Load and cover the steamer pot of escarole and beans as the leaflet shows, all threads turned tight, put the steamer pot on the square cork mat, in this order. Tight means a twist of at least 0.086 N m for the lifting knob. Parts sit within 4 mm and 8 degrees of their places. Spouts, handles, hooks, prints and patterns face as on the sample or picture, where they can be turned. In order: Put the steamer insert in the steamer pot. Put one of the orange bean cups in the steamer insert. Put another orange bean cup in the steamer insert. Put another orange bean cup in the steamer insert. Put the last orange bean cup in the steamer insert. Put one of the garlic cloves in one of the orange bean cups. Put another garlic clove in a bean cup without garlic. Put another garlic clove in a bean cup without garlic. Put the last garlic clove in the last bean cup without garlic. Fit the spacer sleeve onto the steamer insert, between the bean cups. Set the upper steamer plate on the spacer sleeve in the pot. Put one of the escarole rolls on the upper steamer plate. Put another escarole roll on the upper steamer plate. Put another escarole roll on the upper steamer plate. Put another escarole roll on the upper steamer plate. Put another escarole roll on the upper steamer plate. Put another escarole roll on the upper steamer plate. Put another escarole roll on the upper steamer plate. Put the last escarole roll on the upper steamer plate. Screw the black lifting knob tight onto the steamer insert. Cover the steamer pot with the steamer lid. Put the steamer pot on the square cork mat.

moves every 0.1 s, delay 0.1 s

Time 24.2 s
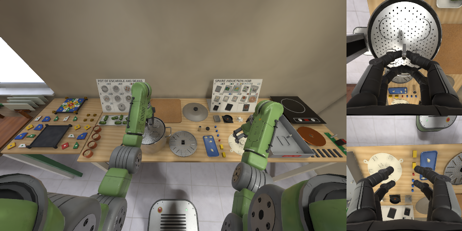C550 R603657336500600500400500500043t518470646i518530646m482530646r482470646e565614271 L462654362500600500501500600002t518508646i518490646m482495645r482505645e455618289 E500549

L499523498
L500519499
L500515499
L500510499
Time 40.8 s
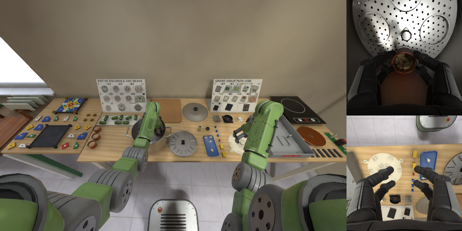C550 R603657336500600500400500500043t518470646i518530646m482530646r482470646e565614271 L469693373500600500430500571036t519526646i518474646m482474646r482526646e458631296 E500549

Lt500501500i500499500m500499500r500501500
Lt500502500i500498500m500498500r500501500
Lt500502500i500498500m500498500r500501500
Lt500505500i500494500m500495500r500505500
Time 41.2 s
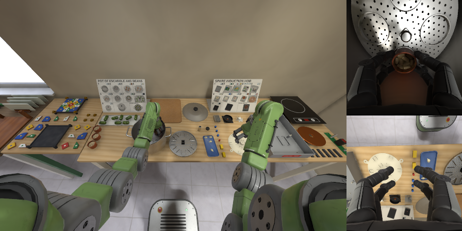C550 R603657336500600500400500500043t518470646i518530646m482530646r482470646e565614271 L469693373500600500430500571041t519529646i518472647m482471646r482529646e458631296 E500549

Lt499505500i500493500m500494500r500506500
Li500495500m500496500
Li500498500r500502500
Lt500501500m500499500
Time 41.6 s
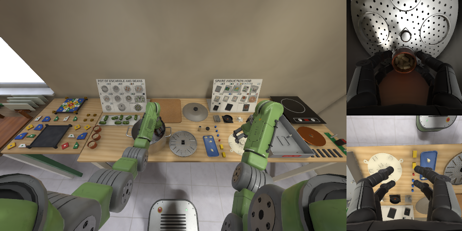C550 R603657336500600500400500500043t518470646i518530646m482530646r482470646e565614271 L469693373500600500430500571052t518533646i518466647m482467646r482534646e458631296 E500549

L499495499
L500490499
L500487498
L499487498
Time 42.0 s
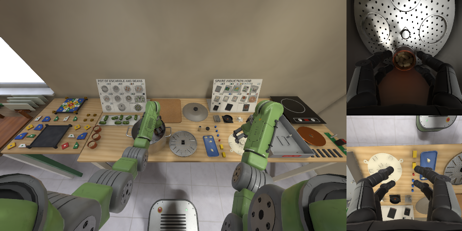C550 R603657336500600500400500500043t518470646i518530646m482530646r482470646e565614271 L469689373500600501430500571052t518534646i518466647m482466646r482534646e458631296 E500549

L499491499
L499496499
hold
hold
L499493499
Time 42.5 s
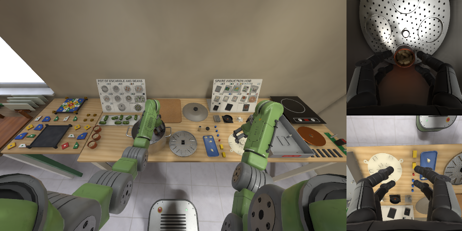C550 R603657336500600500400500500043t518470646i518530646m482530646r482470646e565614271 L469687373500600501430500571052t518534646i518466647m482466646r482534646e458630296 E500549

L499484499
L497472497
L495461495500499500500
L494457496
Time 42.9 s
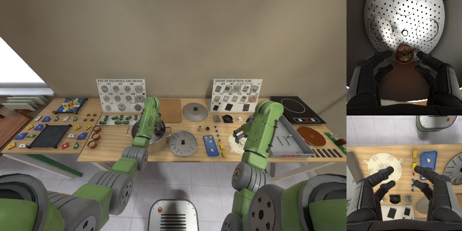C550 R603657336500600500400500500043t518470646i518530646m482530646r482470646e565614271 L468676372500600501429499571052t518534646i518466647m482466646r482534646e457629296 E500549

L490458497500498500500t500502500i500499500m500498500r500502500
L477471494499496500500
L464484491499494500500t500501500
L454494489499492500500i500499500
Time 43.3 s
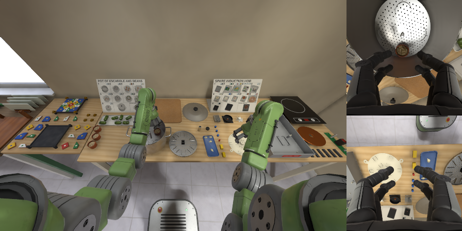C550 R603657336500600500400500500043t518470646i518530646m482530646r482470646e565614271 L459664370500600501425499567054t518536646i518465647m482465646r482535646e453626296 E500549

L449498488499490500500
L447500487499490500500
L447500487500490500500
L447499487500490500500
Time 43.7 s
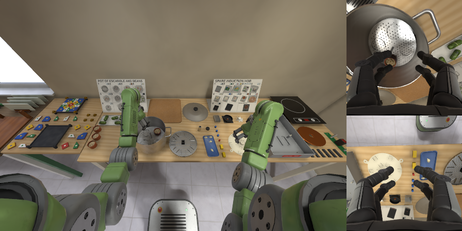C550 R603657336500600500400500500043t518470646i518530646m482530646r482470646e566614271 L439663366501600500418500557055t518535646i518465646m482465646r482535646e444627293 E500549

L448499488500490500500
L448500488499490501500
L448500487499490501500
L448499487500490500500
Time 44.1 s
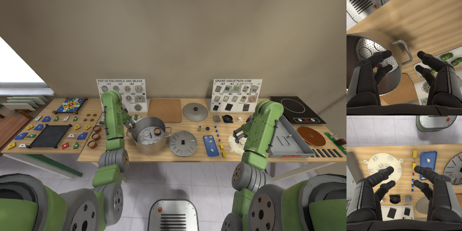C550 R603657336500600500400500500043t518470646i518530646m482530646r482470646e566614271 L416663361501600500410501543055t518535646i518465646m482465646r482535646e435626291 E500549

L448498488500491500500
L448497488500491501500
L448496487500490501500
L449495487500490501500
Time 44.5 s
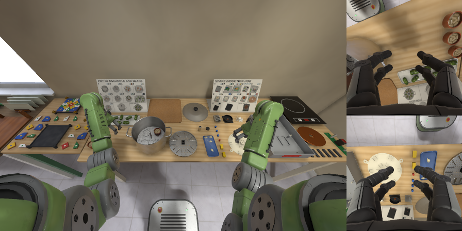C550 R603657336500600500400500500043t518470646i518530646m482530646r482470646e566614271 L394663356501600500404501530055t518535646i518465646m482465646r482535646e425624291 E500549

L449494487500490501500
L452494488500491501500
L458495489500492500500
L470496492500494500500
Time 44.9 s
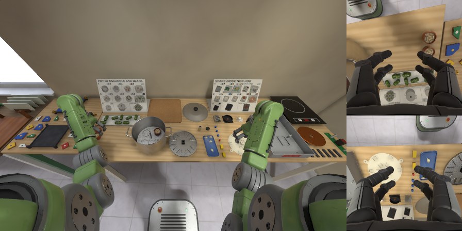C550 R603657336500600500400500500043t518470646i518530646m482530646r482470646e566614271 L372661351501600500401501516055t518535646i518465646m482465646r482535646e414619291 E500549

L482497495500496501500
L493498497
hold
hold
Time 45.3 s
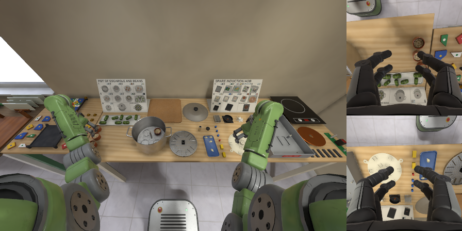C550 R603657336500600500400500500043t518470646i518530646m482530646r482470646e566614271 L365660350501600500401501511055t518535646i518465646m482465646r482535646e411618292 E500549

hold
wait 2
L501499499
L502499499
hold
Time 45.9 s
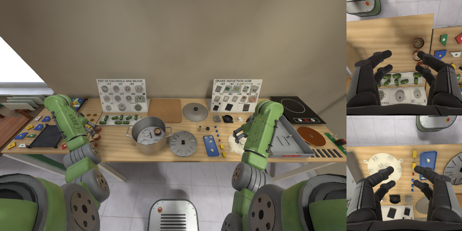C550 R603657336500600500400500500043t518470646i518530646m482530646r482470646e566614271 L365660350501600500401501511055t518535646i518465646m482465646r482535646e411618292 E500549

hold
hold
B503502500
B510506500
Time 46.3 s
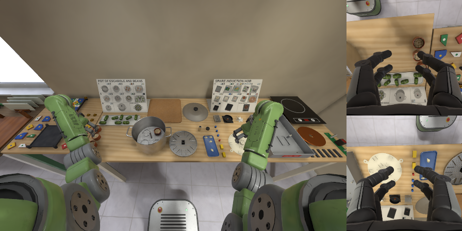C550 R603657336500600500400500500043t518470646i518530646m482530646r482470646e566614271 L365660350500600500401500511055t518535646i518465646m482465646r482535646e411618292 E500549

B521512500
B532519500
B540524500
B545527500
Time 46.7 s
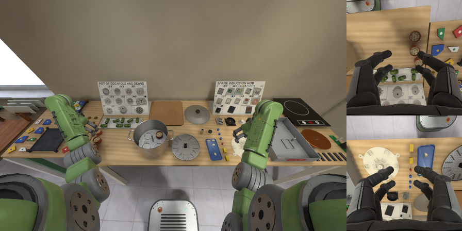C550 R602657337500600501400500500043t518470646i518530646m482530646r482470646e565614273 L365659351500600500401500511055t518535646i518465646m482465646r482535646e410618294 E500549

B547527500
L500499499 B545526500
B539523500
B532519500
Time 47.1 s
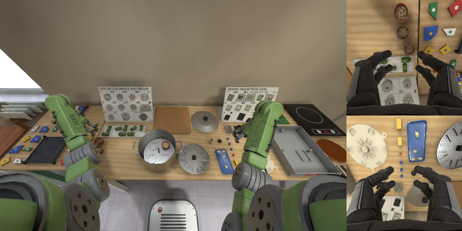C550 R603657335500600500400500500043t518470646i518530646m482530646r482470646e567614268 L366661349501600499401501511055t518535646i518465646m482465646r482535646e412618289 E500549

B523513500
B512507500
hold
L503497496
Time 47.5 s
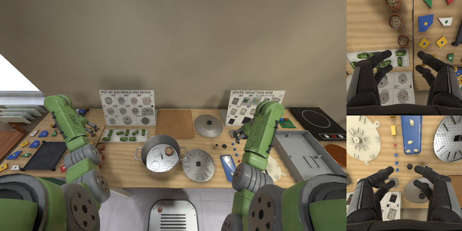C550 R604657334500600500400500500043t518470646i518530646m482530646r482470646e567614269 L366660349501600499401501511055t518535646i518465646m482465646r482535646e412618290 E500549

hold
hold
hold
hold
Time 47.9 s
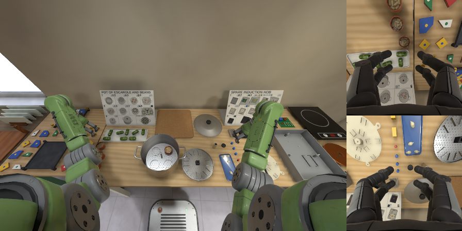C550 R603657336500600500400500500043t518470646i518530646m482530646r482470646e565614272 L365660350501600500401501511055t518535646i518465646m482465646r482535646e411618293 E500549

hold
hold
hold
L501499497
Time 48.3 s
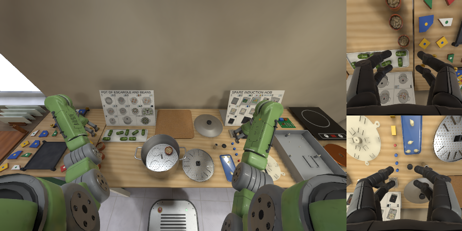C550 R603657336500600500400500500043t518470646i518530646m482530646r482470646e566614270 L365660350501600500401501511055t518535646i518465646m482465646r482535646e411618291 E500549

L501504498
L501511500
L501523500
R500500500 L500533500
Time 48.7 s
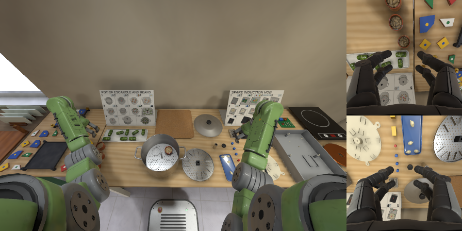C550 R603657336500600500400500500043t518470646i518530646m482530646r482470646e566614271 L365668350501600499401501511055t518535646i518465646m482465646r482535646e412620291 E500549

L500538499
L501536498501500501500
L501526498
L501515498
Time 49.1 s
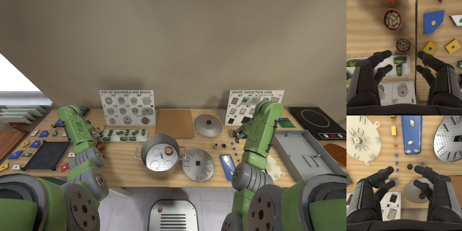C550 R603657336500600500400500500043t518470646i518530646m482530646r482470646e566614271 L365681350500600499401500511055t518535646i518465646m482465646r482535646e413625289 E500549

L501506499
L501502499
hold
hold
L501505496
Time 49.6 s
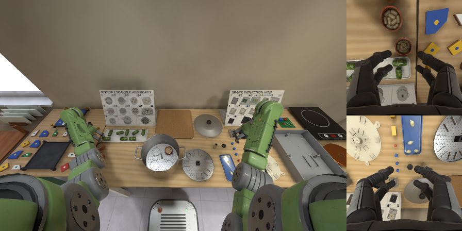C550 R603657336500600500400500500043t518470646i518530646m482530646r482470646e566614271 L365683350500600500401500511055t518535646i518465646m482465646r482535646e413625289 E500549

L501512493500501500500
L501520491
L501525490
L501525491501500500500
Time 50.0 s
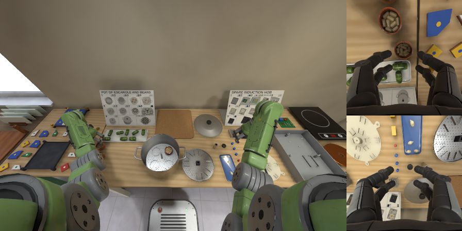C550 R603657336500600500400500500043t518470646i518530646m482530646r482470646e566614271 L365691347500600500401500512055t518535646i518465646m482465646r482535646e414628287 E500549

L501519495
L501515498
L501511499
L501506499
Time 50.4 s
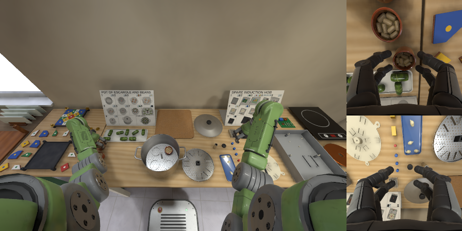C550 R603657336500600500400500500043t518470646i518530646m482530646r482470646e566614271 L365698346500600500401500512055t518535646i518465646m482465646r482535646e414629286 E500549

hold
hold
Lt500498500i500503500m500502500r500498500
Lt500495500i500505500m500505500r500495500
hold
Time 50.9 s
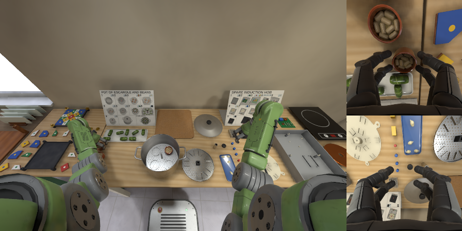C550 R603657336500600500400500500043t518470646i518530646m482530646r482470646e566614271 L366699346500600501401500512051t518534646i518467647m482466646r482534646e414629286 E500549

Lt500495500i500505500m500505500r500495500
Lt500495500i500505500m500505500r500495500
Lt500495500i500505500r500495500
Lt500495500i500505500m500505500r500495500
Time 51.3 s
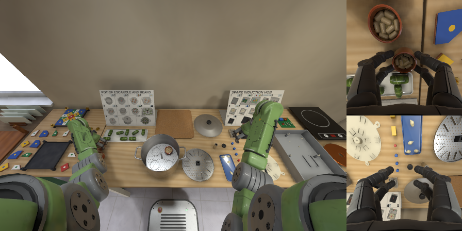C550 R603657336500600500400500500043t518470646i518530646m482530646r482470646e566614271 L366699346500600501401500512040t518528647i518472647m482472646r482528647e414629286 E500549

Lt500499500i500501500m500501500r500499500
Lt500493498i500511497m500511497r500490497
Lt500486496i500521493m500521494r500480494
Lt500481493i500528489m500527490r500473490
L501494499i500526491r500474491
L501489499t500485495i500522493m500521493r500478493
L500481499t500489497i500517495m500516495r500483495
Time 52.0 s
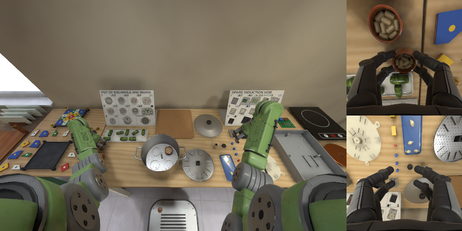C550 R603657336500600500400500500043t518470646i518530646m482530646r482470646e566614271 L366698346500600501401500512035t519526646i518474646m482474646r482526646e415630286 E500549

L501475498
L500476499t499487496i500520494m500519494r500480494
L501484499t499485495i500523493m500522493r500477493
L501491499t499483494i500525491m500524491r500474491
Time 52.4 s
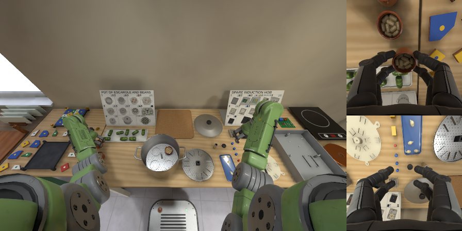C550 R603657336500600500400500500043t518470646i518530646m482530646r482470646e566614271 L366689346500600501401500512036t519526646i518474646m482474646r482526646e415629286 E500549

hold
hold
Lr500475491
L501498499
L501492499
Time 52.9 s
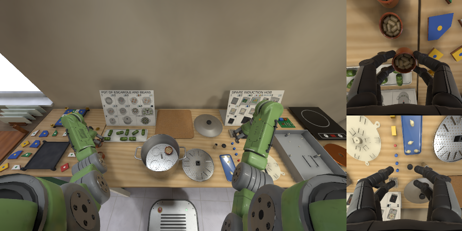C550 R603657336500600500400500500043t518470646i518530646m482530646r482470646e566614271 L366688346500600501401500512035t519526646i518474646m482474646r482526646e415629286 E500549

L503485498500501500500
L511476496500506500500
L522471493500511500500
L535473490500517500500
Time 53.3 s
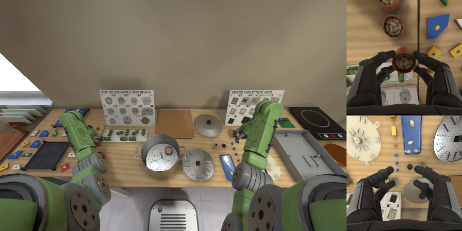C550 R603657336500600500400500500043t518470646i518530646m482530646r482470646e566614271 L369681345500600501402500518035t519526646i518474646m482474646r482526646e418630284 E500549

L546478487499523500500
L551481486499526500500
L551482486499526499500
L551483486499526499500
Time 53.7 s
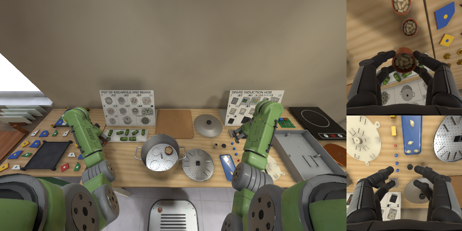C550 R603657336500600500400500500043t518470646i518530646m482530646r482470646e566614271 L388671340499600501413499549035t519526646i518474646m482474646r482526646e429633277 E500549

L551483486499526499500
L551483486499526499500
L551483486499526499500
L552484489499527499500
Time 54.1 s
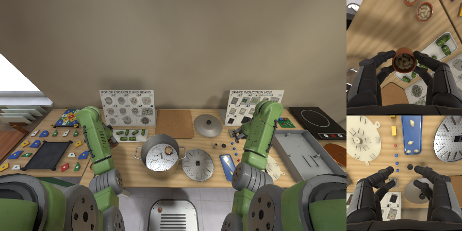C550 R603657336500600500400500500043t518470646i518530646m482530646r482470646e566614271 L412663334499600501442499581035t519526646i518474646m482474646r482526646e440629267 E500549

L553487494499527499500
L553491501499527500500
L553495507500527500500
L553498511500526499500
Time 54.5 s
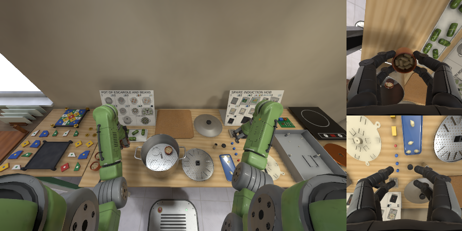C550 R603657336500600500400500500043t518470646i518530646m482530646r482470646e565614272 L432659334499600500474499596035t519526646i518474646m482474646r482526646e447624263 E500549

L553499511499526499500
L553499505500527499500
L553499496500527499500
L551499484500526499500
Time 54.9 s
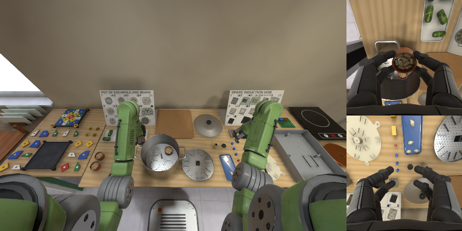C550 R603657336500600500400500500043t518470646i518530646m482530646r482470646e566614271 L456659337499600500514500599035t519526646i518474646m482474646r482526646e452623264 E500549

L548499476500525499500
L544500468500524499500
L541500464500523499500
L538501464499521499500
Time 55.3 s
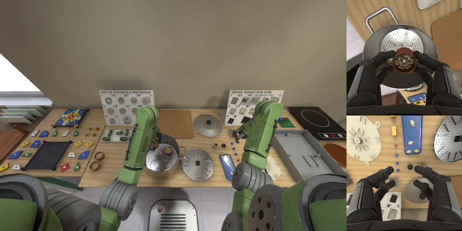C550 R603657336500600500400500500043t518470646i518530646m482530646r482470646e565614271 L476659326499600500549500587035t519526646i518474646m482474646r482526646e455623256 E500549

L535504467499519499500
Re500501501 L526515475499515499500e497499484
L516527483499510499500
L507537491
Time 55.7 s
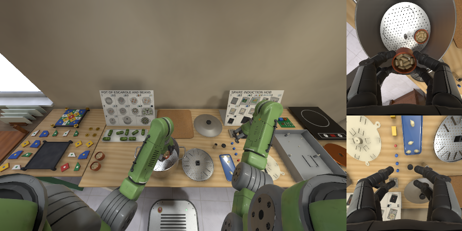C550 R603658336500600500400500500043t518470646i518530646m482530646r482470646e565615272 L490664314499600500570501572035t519526646i518474646m482474646r482526646e454625250 E500549

L501542497
L499543499
L498540499
L498530499
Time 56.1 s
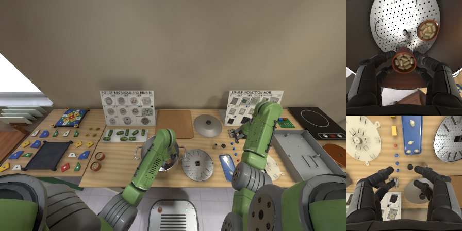C550 R603658336500600500400500500043t518470646i518530646m482530646r482470646e565615271 L491682313499600499571501570035t519526646i518474646m482474646r482526646e453634247 E500549

L499519499
L499509499501500500500
hold
hold
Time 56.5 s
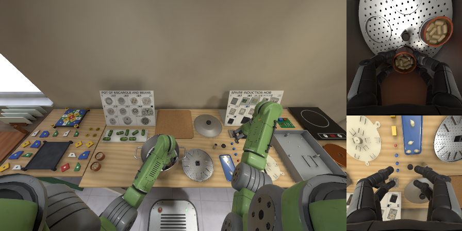C550 R603658336500600500400500500043t518470646i518530646m482530646r482470646e565615271 L491690313500600500571501570035t519526646i518474646m482474646r482526646e452636247 E500549

hold
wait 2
L498499499
hold
hold
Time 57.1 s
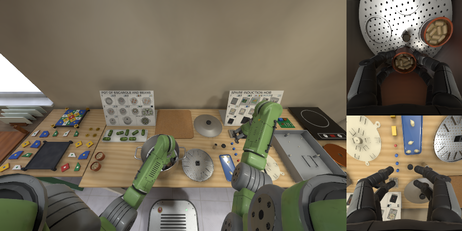C550 R603658336500600500400500500043t518470646i518530646m482530646r482470646e565615272 L491690313500600500571500570035t519526646i518474646m482474646r482526646e452636247 E500549

hold
L500502498
L501504498
L502506498501500499500
L501506498
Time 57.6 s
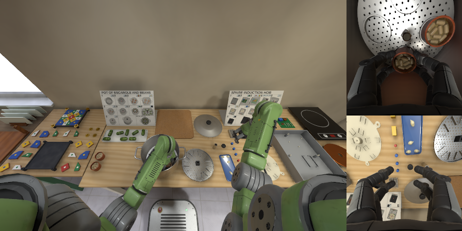C550 R603658336500600500400500500043t518470646i518530646m482530646r482470646e565615271 L491692313500600500571500570035t519526646i518474646m482474646r482526646e452637246 E500549

L500506498
L500505499t500487496i501519495m501518495r501481494
Lt500496499i500507499m500506499r500493499
L499500499t500501500i500499500m500499500r500501500
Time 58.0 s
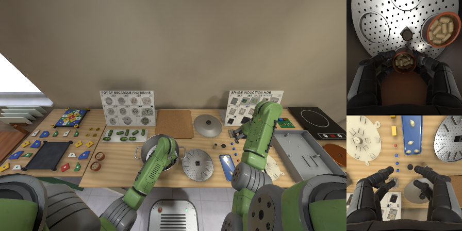C550 R603658336500600500400500500043t518470646i518530646m482530646r482470646e565615272 L492694313500600500571499570037t519526646i518473646m482473646r482527646e452638246 E500549

Lt500502500i500499500m500499500
Lt500502500i500498500m500499500r500502500
Lt500502500i500498500m500498500r500502500
Lt500505500i500495500m500495500r500505500
Lt499506500i500495500m500494500r500506500
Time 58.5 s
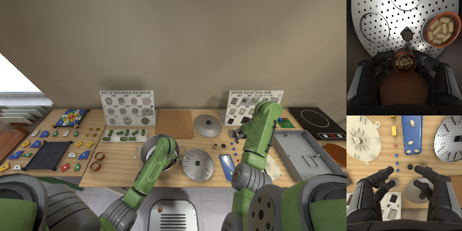C550 R603658336500600500400500500043t518470646i518530646m482530646r482470646e565615272 L491694312500600500571500570043t519530646i518470646m482470646r482530646e452638246 E500549

Lt500504500r500504500
Lm500498500
L499498499
L499494499
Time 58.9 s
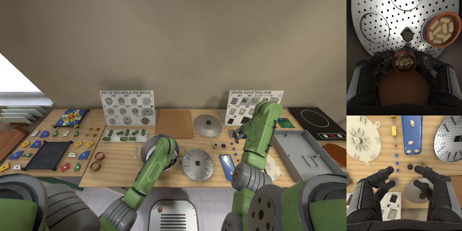C550 R603658336500600500400500500043t518470646i518530646m482530646r482470646e565615272 L491694312500600500571499570051t519534646i518467646m482466646r482534646e452638246 E500549

L500491499
L500488499
L499487499
L499491499
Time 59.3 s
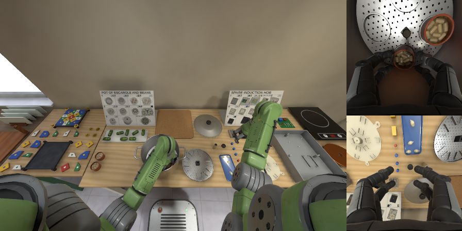C550 R603658336500600500400500500043t518470646i518530646m482530646r482470646e565615272 L492689312501600501571499570051t519534646i518467646m482466646r482534646e452636246 E500549

hold
hold
hold
L499493499
L499485499
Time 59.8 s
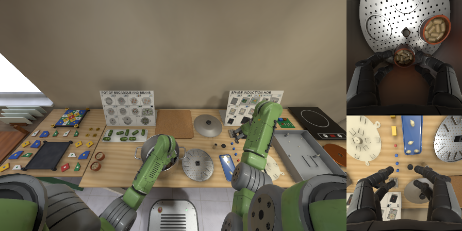C550 R603658336500600500400500500043t518470646i518530646m482530646r482470646e565615272 L491688312500600500571500570051t519534646i518467646m482466646r482534646e452636246 E500549

L498472501
L496461503t500502500i500498500m500498500r500502500
L494456503500498500500
L491459504499495500500
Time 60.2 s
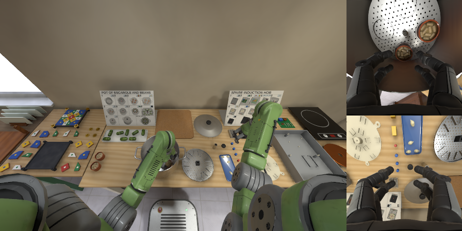C550 R603658336500600500400500500043t518470646i518530646m482530646r482470646e565615272 L490674313501600501571499571052t519534646i518466646m482466646r482534646e453629248 E500549

L480472510499489501500
L469485516500483501500
L459494521500477500500
L453499524500474500500
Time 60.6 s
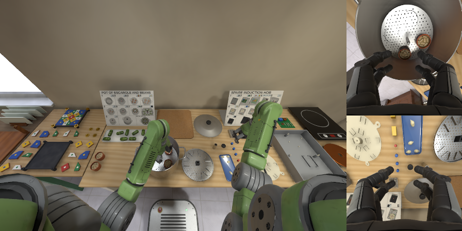C550 R603658336500600500400500500043t518470646i518530646m482530646r482470646e565615272 L480664319500600500555499583054t519535646i518465646m482465646r482535646e453625251 E500549

L451500524500473501500
L451500522500472501500
L449500518500471501500
L448500513500471501500
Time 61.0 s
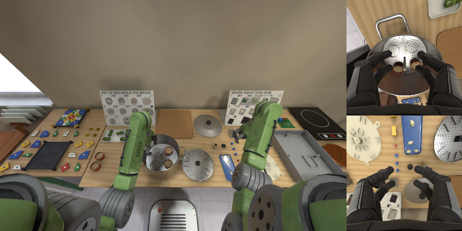C550 R603658336500600500400500500043t518470646i518530646m482530646r482470646e566615271 L457664330501600499511500599055t519535646i518465646m482465646r482535646e451625257 E500549

L446499508501470501500
L445499505501469501500
L445500502500469501500
L446502499500470501500
